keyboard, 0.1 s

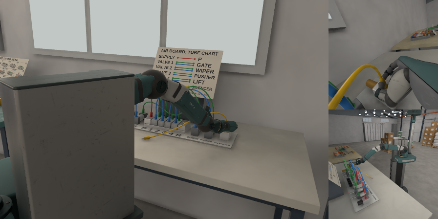R 331 442 1177, 14 49 86, 99 -7 -12, 3, tips 19 34 107, 19 58 108, 7 45 63. Base. Camera 502, 1 29 96, 100 -4 0

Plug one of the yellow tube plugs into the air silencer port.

> s3 z6 thumb 0 -2 0 index 0 2 0
